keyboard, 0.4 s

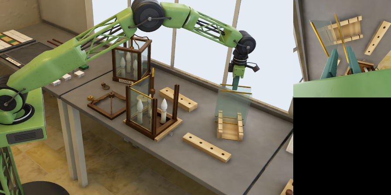R 444 799 1325, 1 100 1, -19 1 -98, 26. Base. Camera 1029, 1 54 84, 100 -2 0

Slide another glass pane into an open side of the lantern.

> d6 f36 s5 i1
